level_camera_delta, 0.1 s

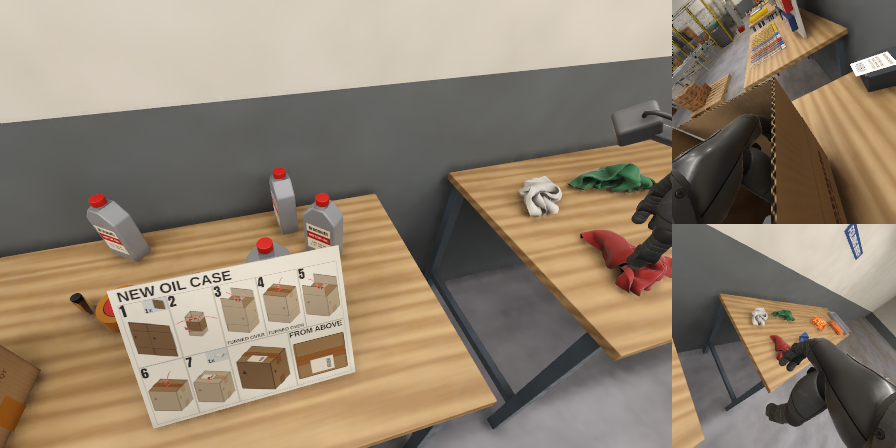R 366 264 256, 9 99 11, 64 -14 75, 58, tips 15 10 125, 24 83 125, 6 83 125, -10 40 66, -22 39 60. L -834 494 215, -6 99 12, 91 1 40, 54, tips 15 -12 124, 23 -82 126, 6 -82 125, -10 -40 66, -22 -39 60. Base. Head 0 43. Camera 1484, 0 69 73, 100 0 0

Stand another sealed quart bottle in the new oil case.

R500500500500500500501t500500500i500500500m500501500r500500500l500500500 L501452498500500500504t500502500i500498500m500499500r500499499l500500500 B500500500 E499500
